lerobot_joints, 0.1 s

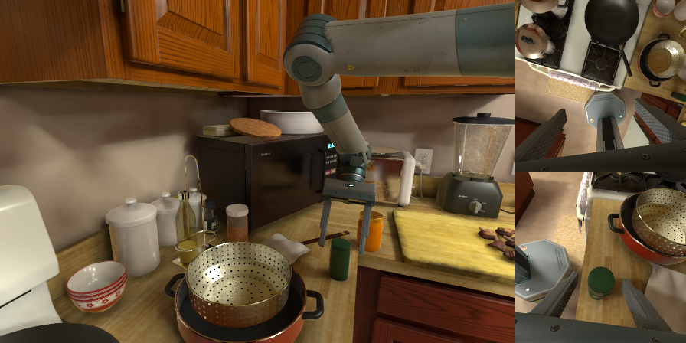R joints 98 28 130 112 87 83 -18, 342 -500 81, 29 54 -79, 89 -46 0, 82. L joints 127 14 -93 88 -54 97 -105, 523 -8 548, 0 0 -100, 0 -100 0, 128. Torso joints 891. Camera 579 78 421, -5 -97 -25, -100 5 0
{"right_j1.pos": 97.5, "right_j2.pos": 27.9, "right_j3.pos": 129.7, "right_j4.pos": 112.1, "right_j5.pos": 87.3, "right_j6.pos": 83.0, "right_j7.pos": -18.3, "right_grip.pos": 64, "left_j1.pos": 127.3, "left_j2.pos": 13.6, "left_j3.pos": -93.0, "left_j4.pos": 87.7, "left_j5.pos": -54.0, "left_j6.pos": 97.1, "left_j7.pos": -104.5, "left_grip.pos": 100, "t1.pos": 891.2}

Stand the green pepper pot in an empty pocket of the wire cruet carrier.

{"right_j1.pos": 97.3, "right_j2.pos": 27.9, "right_j3.pos": 130.0, "right_j4.pos": 112.1, "right_j5.pos": 87.6, "right_j6.pos": 82.8, "right_j7.pos": -18.4, "right_grip.pos": 64, "left_j1.pos": 127.3, "left_j2.pos": 13.6, "left_j3.pos": -93.0, "left_j4.pos": 87.8, "left_j5.pos": -54.0, "left_j6.pos": 97.1, "left_j7.pos": -104.5, "left_grip.pos": 100, "t1.pos": 891.2}
